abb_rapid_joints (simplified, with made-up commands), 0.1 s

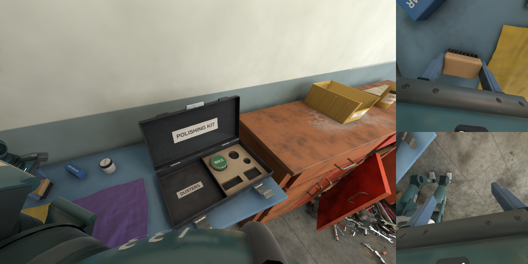R joints 111 76 -87 124 108 -107 35, 333 -320 292, 0 0 -100, 26 -97 0, 110. L joints 92 117 -117 86 91 -66 -86, 149 671 29, 0 -1 -100, -81 -58 0, 64. Torso joints 440. Base. Head 20 41. Camera 108 29 535, 71 26 -66, 35 -94 0
T_ROB_R: MoveAbsJ [111.0,76.4,-86.8,123.6,107.7,-107.0,35.1], v10, fine, tool0;
T_ROB_R: g_MoveTo 110.0;
T_ROB_L: MoveAbsJ [92.5,117.0,-116.5,85.5,91.2,-65.8,-86.0], v10, fine, tool0;
T_ROB_L: g_MoveTo 64.2;
Set_torso [439.6];
Set_base [0.0,0.0,0.0];
Set_head [20.2,41.3];

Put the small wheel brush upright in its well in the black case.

T_ROB_R: MoveAbsJ [111.0,76.5,-86.8,123.6,107.6,-106.9,35.0], v10, fine, tool0;
T_ROB_L: MoveAbsJ [91.7,117.7,-114.4,86.8,90.9,-67.2,-85.9], v100, fine, tool0;
T_ROB_L: g_MoveTo 58.3;
Set_base [-0.2,-0.2,0.0];
Set_head [20.0,41.3];
